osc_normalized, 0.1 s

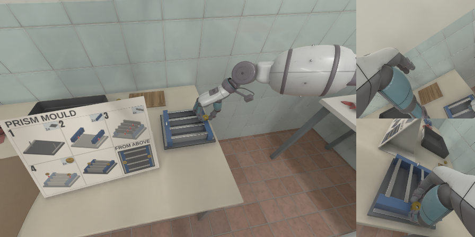R 615 -234 75, -2 0 -100, 25 97 -1, 18, tips 21 37 153, 30 74 154, 5 77 154. L 664 -73 589, 0 0 -100, -100 0 0, 119, tips 22 14 152, 30 -130 154, 6 -130 154. Base. Head -11 49. Camera 203 -16 574, 65 -13 -75, -20 -98 0

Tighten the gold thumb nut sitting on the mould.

[0.000, 0.003, 0.000, 0.003, -0.001, -0.156, 0.95, 0.000, 0.000, 0.000, 0.000, 0.000, 0.000, 0.000, 0.000, 0.000, 0.000, 0.000, 0.000, 0.000, 0.000, 0.000, -1.00, 0.000, 0.000, 0.000, 0.000, 0.000, 0.000, 0.000, 0.000, 0.000, 0.000, 0.000, 0.000, 0.000, 0.000]
